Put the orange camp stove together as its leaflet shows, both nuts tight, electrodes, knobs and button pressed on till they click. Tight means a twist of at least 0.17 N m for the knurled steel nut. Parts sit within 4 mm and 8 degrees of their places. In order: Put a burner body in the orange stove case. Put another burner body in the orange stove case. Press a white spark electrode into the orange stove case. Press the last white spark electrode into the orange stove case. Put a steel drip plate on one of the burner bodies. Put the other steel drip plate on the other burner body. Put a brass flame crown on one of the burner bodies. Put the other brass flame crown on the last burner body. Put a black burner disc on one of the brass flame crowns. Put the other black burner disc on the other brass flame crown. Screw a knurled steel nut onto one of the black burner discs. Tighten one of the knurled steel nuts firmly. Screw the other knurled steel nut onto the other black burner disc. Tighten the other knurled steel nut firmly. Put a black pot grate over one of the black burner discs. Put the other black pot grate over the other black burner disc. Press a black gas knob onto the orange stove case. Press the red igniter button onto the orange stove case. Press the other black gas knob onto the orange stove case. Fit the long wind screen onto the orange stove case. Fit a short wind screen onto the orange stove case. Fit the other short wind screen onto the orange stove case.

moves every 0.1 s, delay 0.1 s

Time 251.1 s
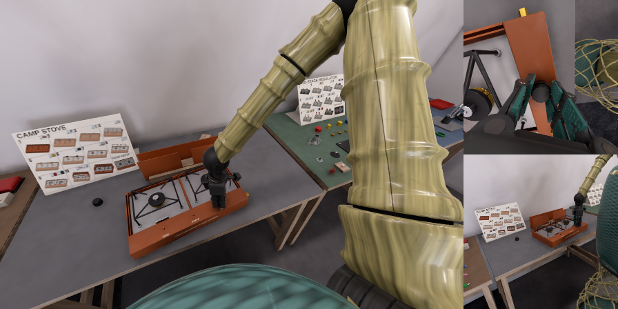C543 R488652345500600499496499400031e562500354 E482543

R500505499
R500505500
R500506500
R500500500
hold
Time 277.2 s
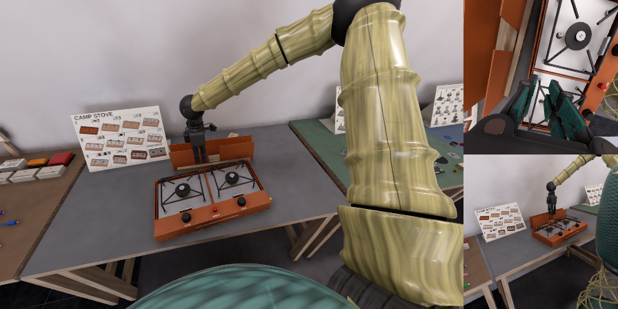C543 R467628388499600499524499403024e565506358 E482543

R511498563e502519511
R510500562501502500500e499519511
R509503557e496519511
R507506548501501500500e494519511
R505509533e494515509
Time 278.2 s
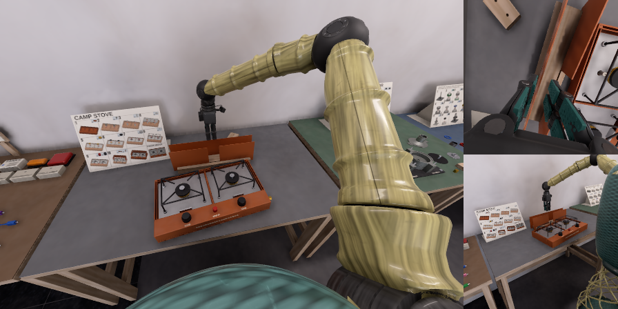C543 R474631428500600500520500402024e564522367 E482543

hold
R500504500
R501510500499501499500
R501518500
R500522501500501500500
R500519500
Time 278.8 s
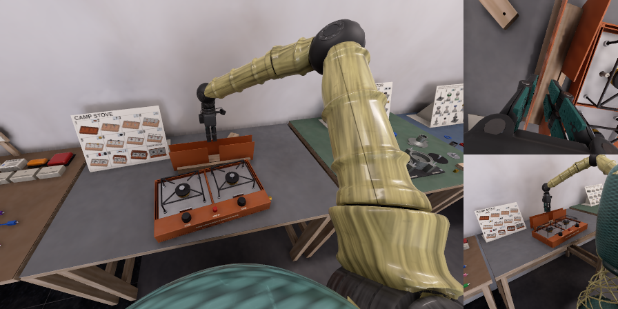C543 R474636428501600499519499402024e563524368 E482543

R500513499
hold
R499501500
R499500500500500500476
hold
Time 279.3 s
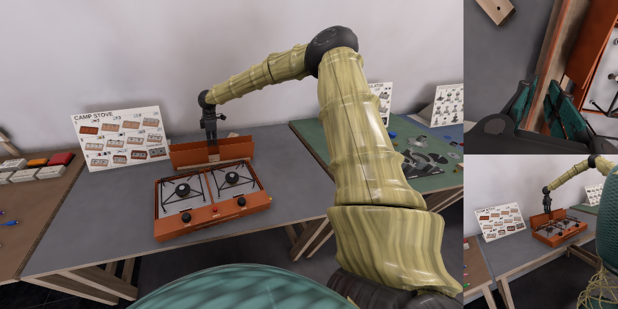C543 R474642429500600500519500402024e562526370 E482543

hold
hold
hold
hold
R500492500
R500484499e505495497
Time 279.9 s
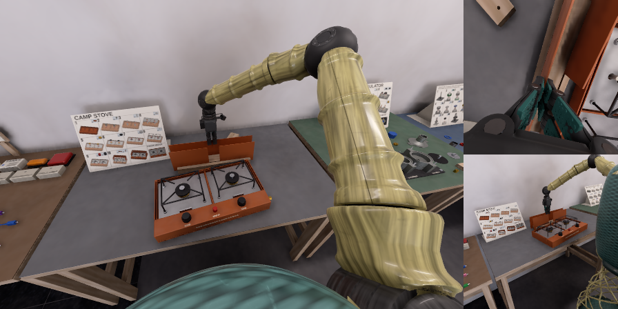C543 R474642428500600499519499402003e562527369 E482543

R499469498e508488494
R499456497e508480490
R498445493500499500500e509475487
R498442488
R496442482500499501500
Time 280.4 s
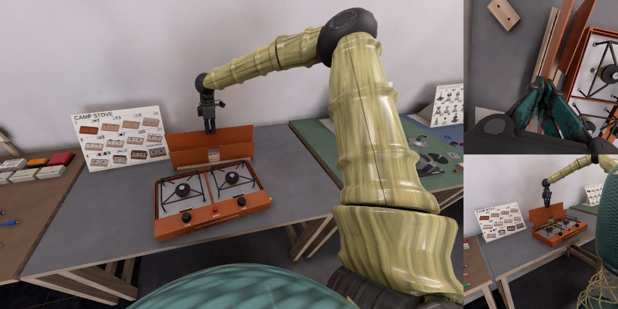C543 R474621426500600500520500402003e566518365 E482543

R494445476499498501500e511474483
R492457466499497501500e512479485
R490473459499496501500
R490496454499495502500
R489515453499495502500
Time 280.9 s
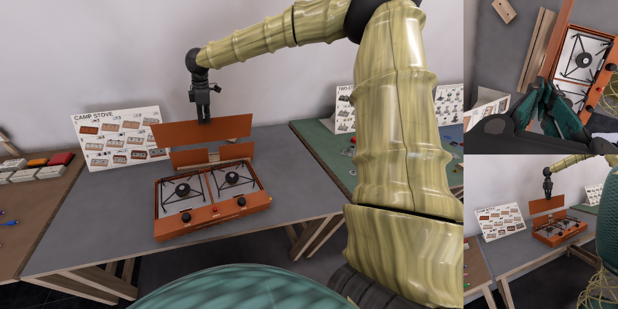C543 R469600407497600499526500403003e572503355 E482543

R492532462499497501500e499504503
R494541474499498501500
R497540486
R499532494
R500522497
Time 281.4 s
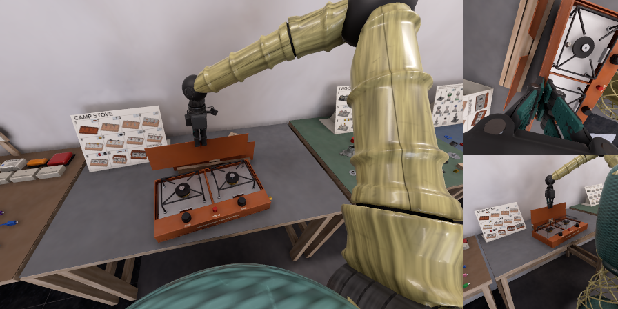C543 R467618394496600498529500404003e571506357 E482543

R500514498
R500507499
R500503500
R499501500
Re501504502
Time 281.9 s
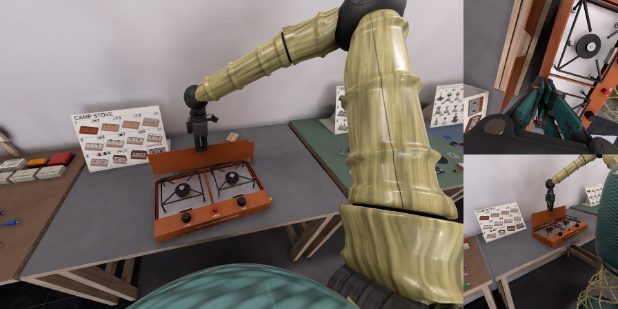C543 R467624394495600498529500404003e569508359 E482543

R500499499
hold
hold
hold
R499499500500499500500
R499501500
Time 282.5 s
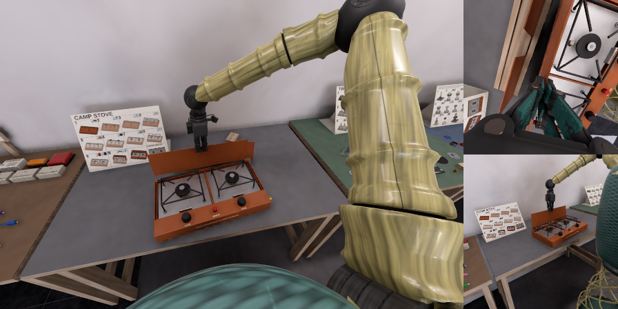C543 R467624394496600498529500404003e569509360 E482543

R500502500
R500503500
R500504499
R500504499
R501503498
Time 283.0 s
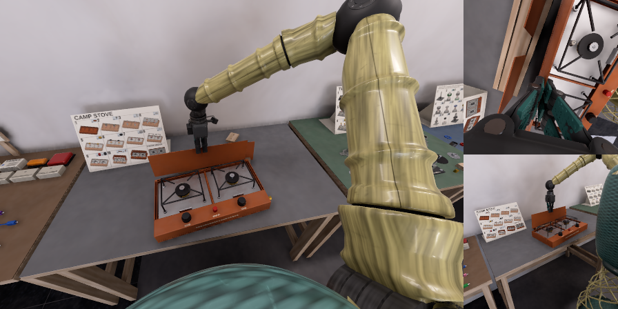C543 R467626394496600498530500405003e568510360 E482543

R501501496
R501500494
R501500495
R501501499
R502502502
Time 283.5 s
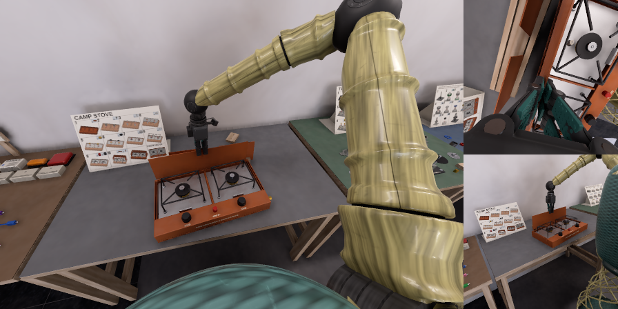C543 R467627392496600499530500405003e568509360 E482543

R502503503
R501503503
R500503502500500499500
R499503500501500498500
R499504500
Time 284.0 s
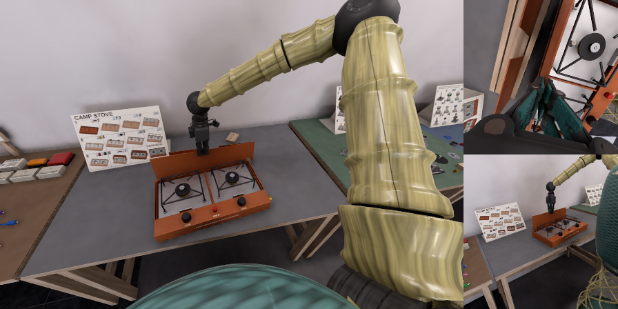C543 R468630393496600498530499405003e568511361 E482543

R499504499501500498500
R499505499501500498500
R499505499501500498500
R499504499501500498500
R499504500
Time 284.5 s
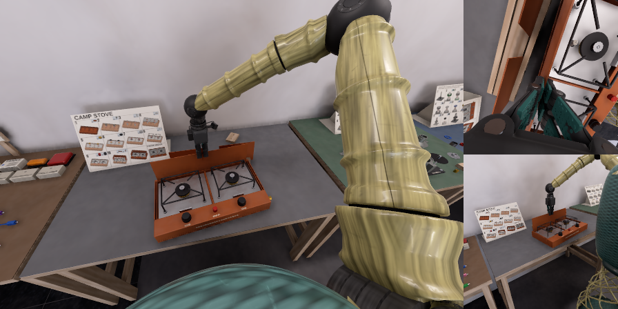C543 R467632393498600499530500405003e565511361 E482543

R500505500500500499500
R500505500
R500504499e498504503
R499504499
R500504499
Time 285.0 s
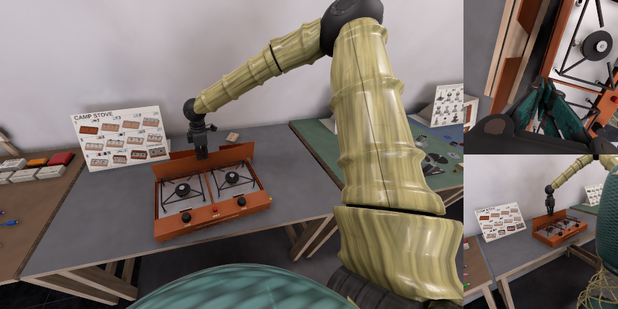C543 R466636393500600499530499405003e563512362 E482543

R500502500
hold
hold
R500499500
hold
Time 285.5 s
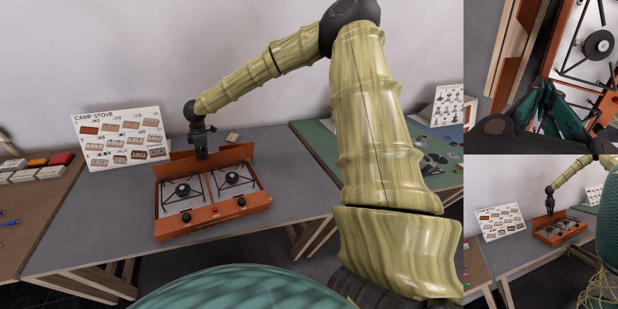C543 R466637393500600499530500405003e562513363 E482543

hold
hold
R500499500500500500514
R500500500
hold
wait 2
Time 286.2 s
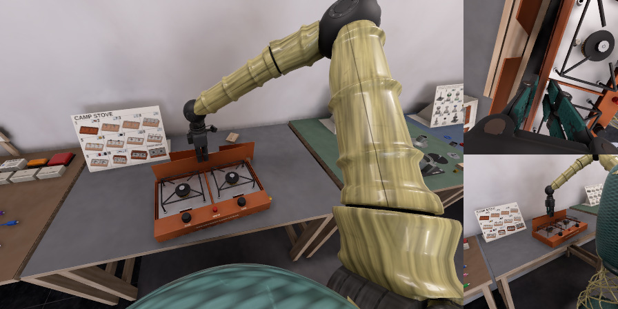C543 R466637393500600499530500405020e562513363 E482543

hold
R499495499
R501489500
R507478504
R516470510500501500505
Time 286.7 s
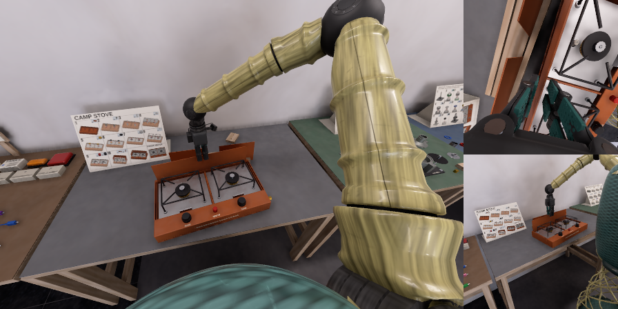C543 R467633393500600499530499405020e563512362 E482543

R529470518500502500500e531493491
R540477525500503499500e537499492
R545489530500504499500e537504494
R546499532500504500500e535508496
R546506531500504500500e532511498
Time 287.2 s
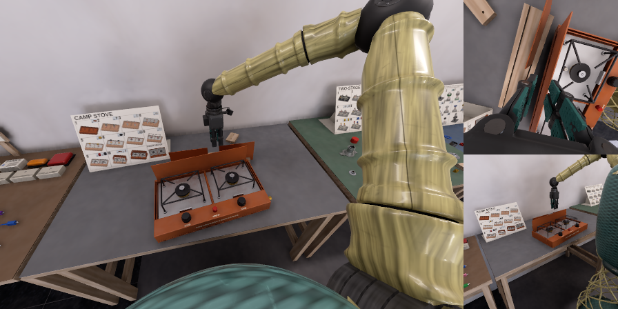C543 R486622406500600500525500403025e580509357 E482543

R545511529500503499500e528513499
R538514524500503499503
R528516518
R516513511501501500500
R508511505501501500496
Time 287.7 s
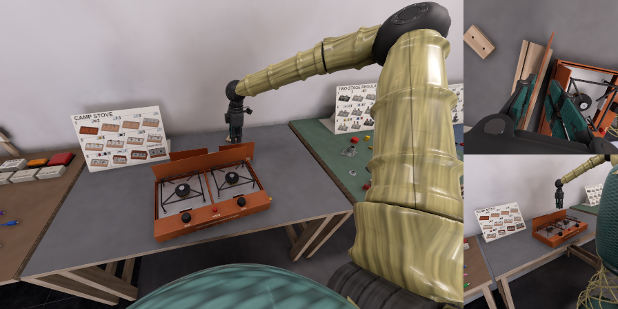C543 R506629419500600499520499402028e593516357 E482543

R503507502
hold
hold
hold
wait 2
R500505499
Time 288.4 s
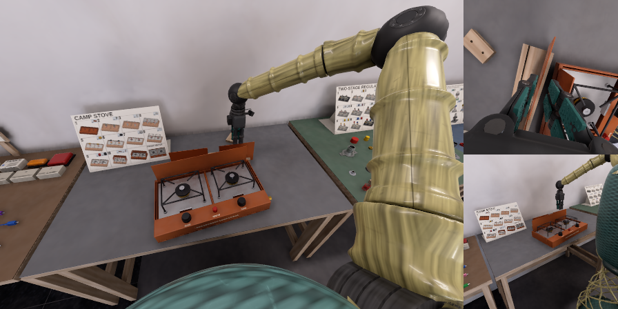C543 R508631420500600500519500402024e594517358 E482543

R500511498
R500518499e498510506
R500522500e497511507
R500520500e496509506
R500513499e497506504
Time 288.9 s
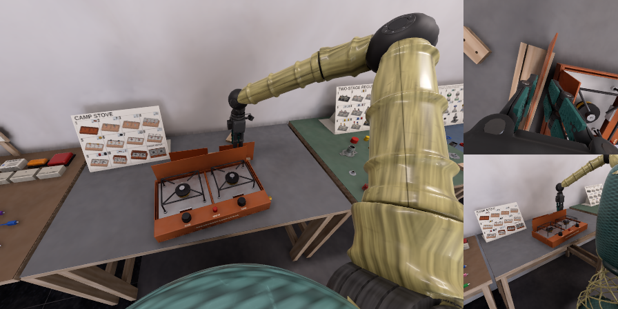C543 R508639420500600500519500402024e593521360 E482543

R499505499e499503502
hold
hold
R500500500500500499476
hold
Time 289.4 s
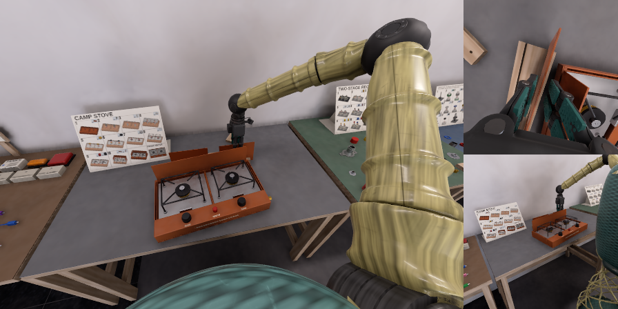C543 R508642420500600500519500402024e592522361 E482543

R500499499500500500500
hold
hold
hold
R499500500
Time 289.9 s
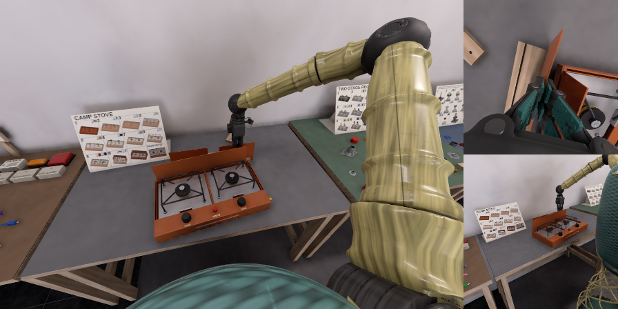C543 R508642419500600500519500402002e592522361 E482543

hold
hold
hold
R500493500
R500484500
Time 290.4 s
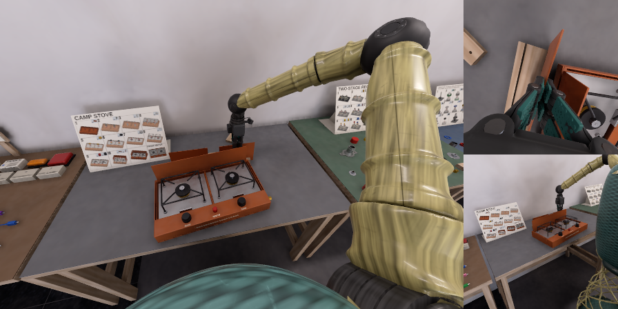C543 R508642420501600500519500402002e592522361 E482543

R500473499
R502465499500501500500e509488490
R514467501500506500500
R528473504500513500500
R542478504501520501500
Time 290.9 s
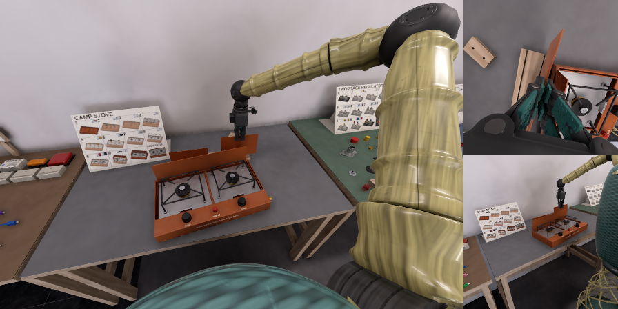C543 R512627420500600500513500401002e597516356 E482543

R550481501501525500500e536491475
R547484496501528500500e534492475
R540487491501529500500e528490476
R530489486501529500500
R522492480501529501500
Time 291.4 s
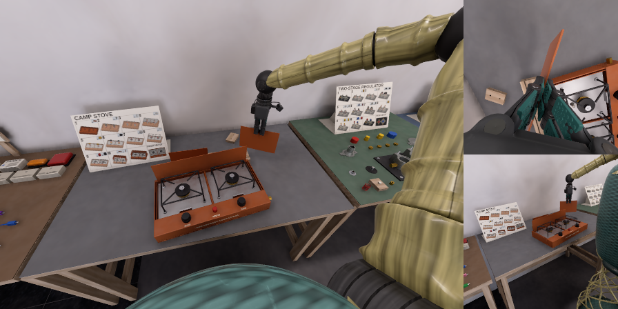C543 R536619418499600503463502407002e614511342 E482543

R513494474501528501500
R505496469500528501500e507484480
R495498464500529501500e501481482
R487501459500529501500e493477484
R480503457500526501500e485474488
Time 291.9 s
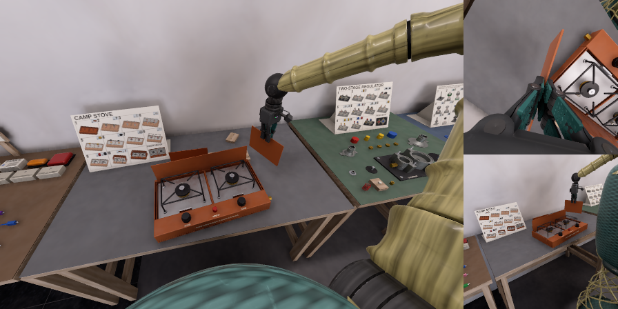C543 R539617402498600505420502440002e620502330 E482543

R477506457500523502500e480475491
R480509467500517501500e480481497
R486512478500511501500
R492513489499506501500
R497512497
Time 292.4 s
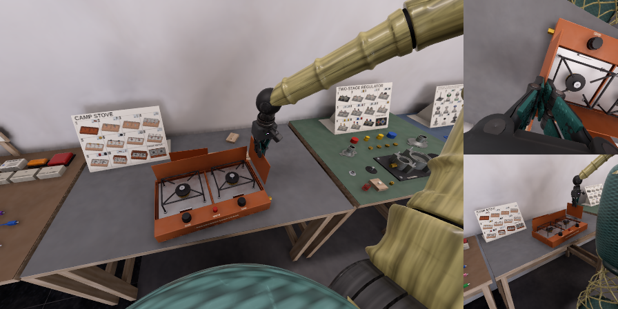C543 R530623384498600506405500470002e609490328 E482543

R499508499
R500504499
R500501499
R499500500
hold
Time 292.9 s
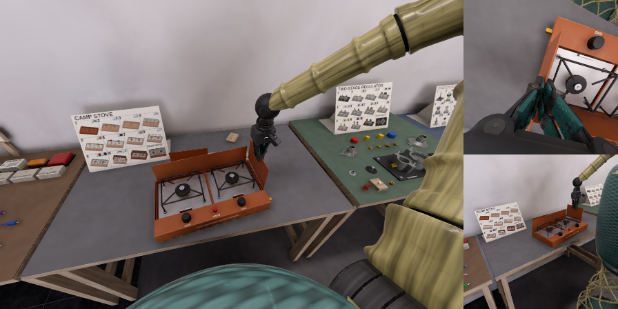C543 R530625384498600506404500470002e608491329 E482543

hold
hold
R500499499501500500500
R500501500
R500503500500499500500
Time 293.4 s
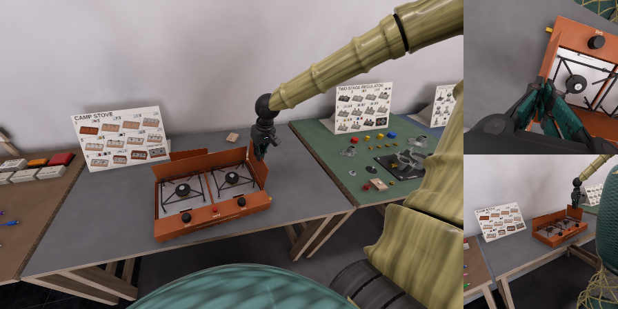C543 R530626384498600506404500471002e608491329 E482543

R500504500500499500500
R500504500
R498503499
R496502498
R494501498e497501502
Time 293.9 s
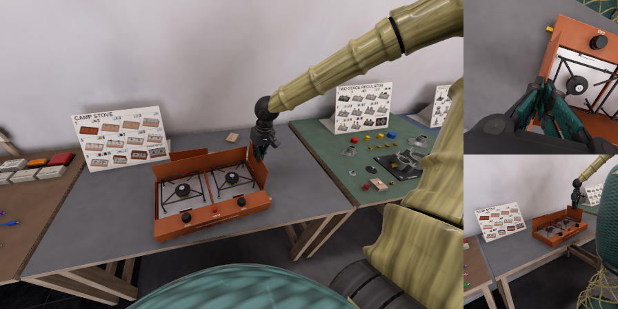C543 R529628384498600506405500470002e607492330 E482543

R495501498
R499502498
R502502497
R504502497
R503502499
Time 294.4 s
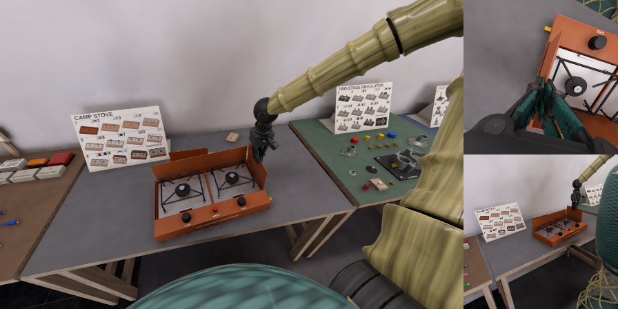C543 R529629383498600507405500470002e606491331 E482543

R501503501498500499500
R499504502497500498500
R498505502497500499500
R499504502497500499500
R499503502497500499500
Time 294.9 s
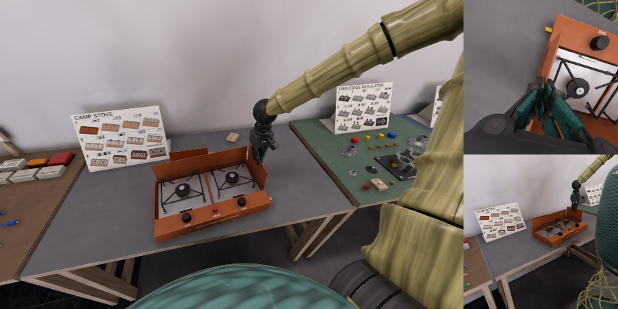C543 R529631384499600503405500470002e606493333 E482543

R499504502497500499500
R499505501
R499505500
R500504500
R500504500
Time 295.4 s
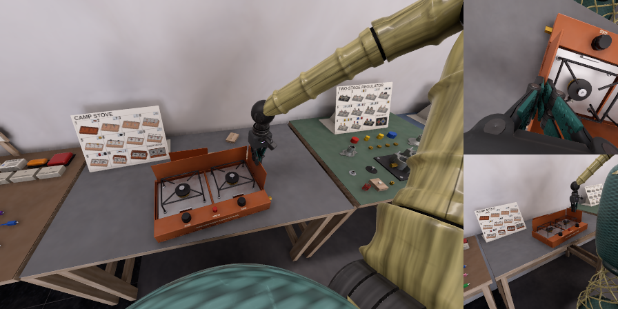C543 R529634385500600500405500470002e604495337 E482543

R500505500e501504504
R499505500
R499505500
R499504500
R500502500
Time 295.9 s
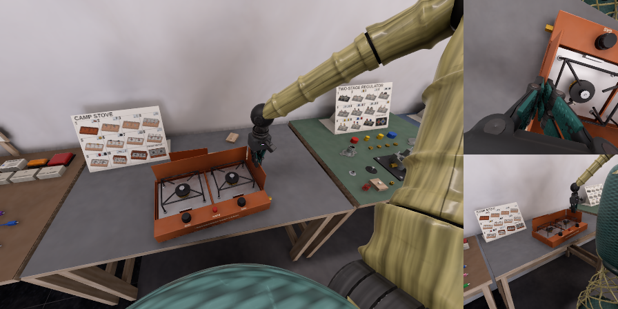C543 R529637385500600499405500470002e603497338 E482543

hold
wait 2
R499499500500500500500
hold
R500500500
hold
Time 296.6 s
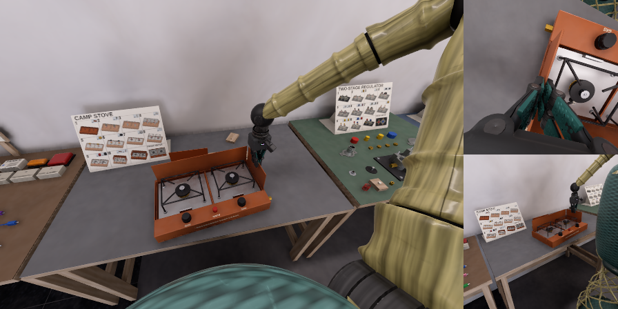C543 R529637386500600499405500470002e603497338 E482543

R499499499
R499499500
hold
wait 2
R500500499500500500514
hold
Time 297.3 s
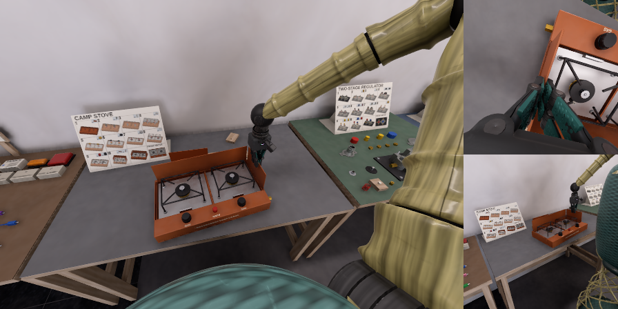C543 R529637386500600499405500470002e603497338 E482543

hold
R499499500
hold
hold
R500494500501500500500
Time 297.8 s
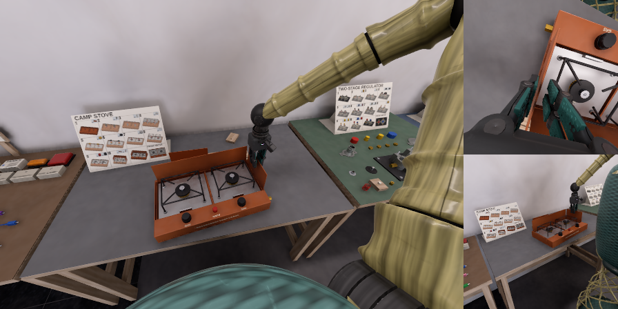C543 R529637386500600499405500470020e603497338 E482543

R499486500
R495475500500497500500
R487469502500493500504e504495492
R468471508500484500500e492499504
R451478513500475500500e476504517
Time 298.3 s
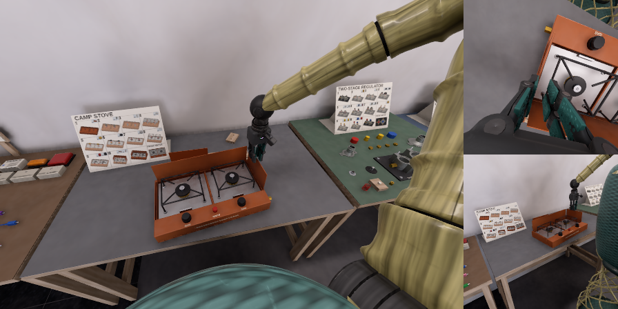C543 R526627386500600500406500465020e605494335 E482543

R440486516500471499500e465508526
R437492516500469499500e461512529
R437496515500468500500e459515530
R437499515500468501500e457517529
R437503516500468501500e456520528
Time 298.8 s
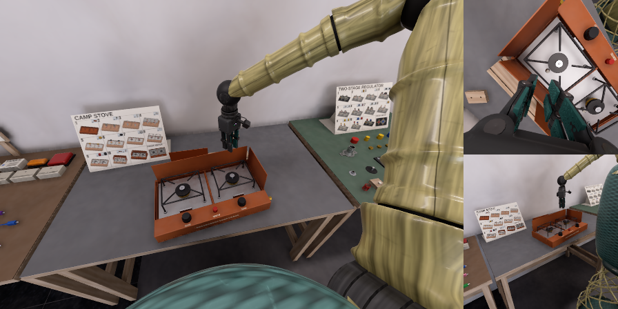C543 R496619394501600500438501422024e586499348 E482543

R436506516500468501500e454523527
R437509516500468501500e453526525
R439513516500469501500e453528523
R445517514501472501500e456529520
R454518512501477501500e462527516
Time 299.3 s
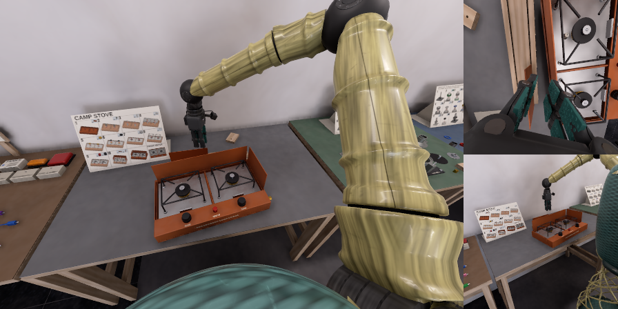C543 R462623403501600499493499400024e560511362 E482543

R470517508501485501500e474521511
R484515504501491501500
R494510502
R498505501
hold
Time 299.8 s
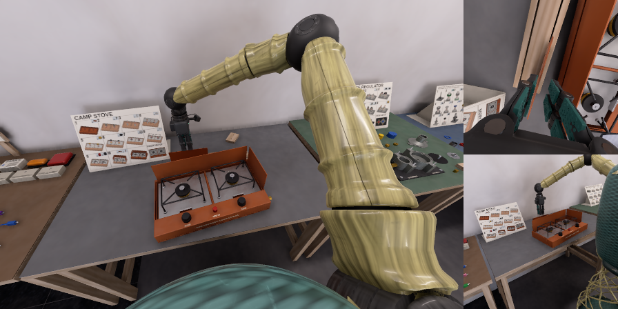C543 R447631407500600500519500402024e547521368 E482543

hold
hold
R501504500
R501510500
R501518500
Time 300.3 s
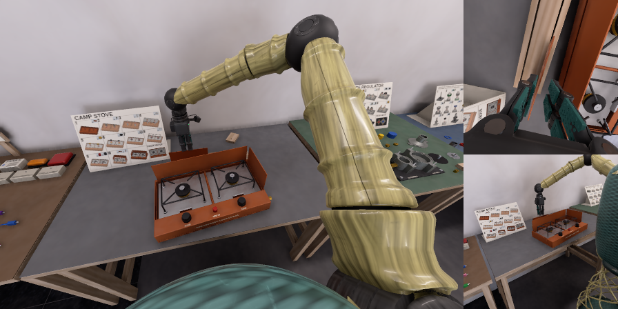C543 R447632408500600500519500402024e547521368 E482543

R500523500
R500520500
R500512500e499509504
R500505500
hold
